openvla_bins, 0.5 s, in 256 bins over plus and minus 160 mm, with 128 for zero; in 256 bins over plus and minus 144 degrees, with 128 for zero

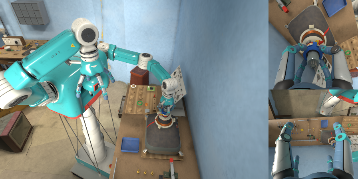R -145 -9 627, 2 77 64, 80 -39 46, 126, tips 0 -73 123, 72 0 123, 0 72 123, -72 0 123. L 205 135 1069, 1 77 63, -99 7 -8, 47, tips 0 29 123, 30 0 123, 0 -31 123, -30 0 123. Base. Camera 1806, -1 -77 -63

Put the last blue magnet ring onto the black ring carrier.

128 128 128 128 128 128 255 128 128 128 128 128 128 128 128 128 128 128 128 127 133 132 128 128 128 65 128 128 128 128 128 128 128 128 128 128 128 128 128 128 128
